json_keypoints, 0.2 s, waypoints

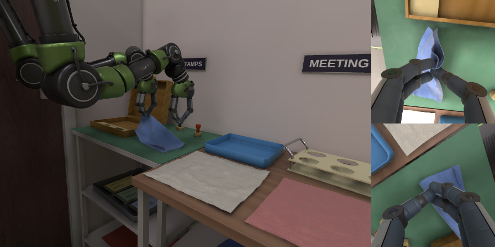R 531 -228 899, -5 2 -100, -90 43 5, 0, tips 0 -5 144, 12 3 146, -12 3 146. L 530 -38 899, -5 0 -100, 100 0 -5, 0, tips 0 7 143, 12 -6 145, -12 -7 145. Camera -72 -728 1052, 77 60 -21, 62 -78 5
{"right": {"points": [537.0, -230.7, 1018.8, 540.4, -232.7, 898.5, 522.3, -224.2, 899.5], "thumb": [0.0, -4.9, 144.4], "index": [11.5, 2.7, 146.0], "middle": [-11.5, 2.8, 145.8]}, "left": {"points": [535.9, -38.3, 1018.7, 539.8, -38.4, 898.3, 519.8, -38.5, 899.3], "thumb": [0.0, 6.6, 142.6], "index": [11.5, -6.3, 144.9], "middle": [-11.5, -6.8, 144.7]}}

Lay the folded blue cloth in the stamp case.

{"right": {"points": [539.2, -228.4, 1015.4, 547.0, -232.3, 894.8, 519.9, -220.0, 896.3], "thumb": [0.0, -17.9, 145.4], "index": [11.5, 16.2, 147.0], "middle": [-11.5, 16.3, 146.8]}, "left": {"points": [537.7, -37.5, 1017.0, 541.7, -37.6, 896.6, 521.4, -37.7, 897.6], "thumb": [0.0, -0.4, 139.5], "index": [11.5, -0.8, 142.8], "middle": [-11.5, -1.4, 142.6]}}
